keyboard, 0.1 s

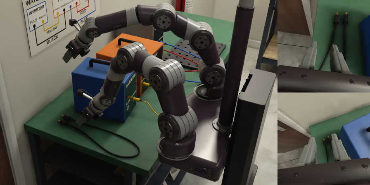R -281 770 1423, -52 78 36, 59 1 81, 36. L -232 1021 1315, -54 78 30, 48 0 88, 33. Base. Camera 2019, 1 55 83, 100 -2 0

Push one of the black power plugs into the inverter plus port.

R> a12 f15 w7 e2 L> a9 f7 w18
